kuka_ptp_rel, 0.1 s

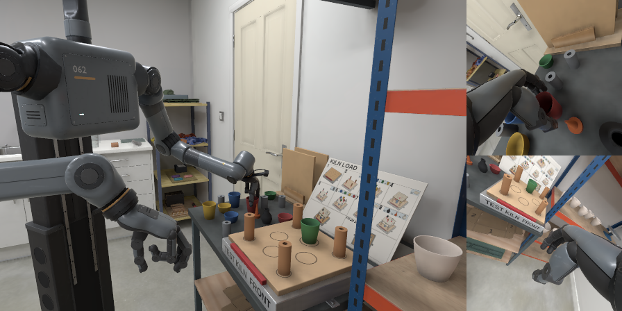R joints -2 54 -33 129 30 -55 18, 445 -170 175, 0 0 -100, 83 56 0, 50, tips 17 13 124, 27 80 125, 6 80 125, -13 40 67. L joints -11 30 -7 93 -6 -89 109, 384 508 57, 1 -1 -100, 17 -99 1, 65, tips 17 -5 124, 27 -87 125, 6 -87 125, -13 -40 66. Torso joints 880. Base. Camera 783 -541 498, -42 88 -21, 90 43 0

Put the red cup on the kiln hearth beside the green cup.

R: GRIP(49.7)
L: GRIP(58.6)
L: SET_index({index_x -0.2, index_y 1.7, index_z 0.0})
L: SET_middle({middle_x 0.0, middle_y 2.4, middle_z 0.0})
